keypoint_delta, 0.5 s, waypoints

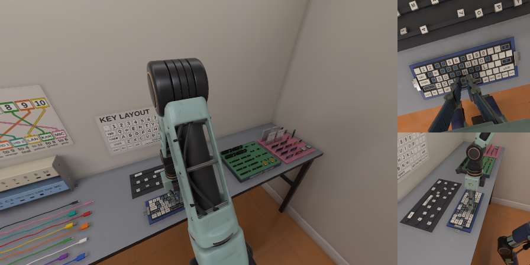R -104 670 424, 1 100 0, 90 -1 43, 15. Camera 716, 0 56 83, 100 0 0

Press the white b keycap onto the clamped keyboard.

R501507500486500494513500507
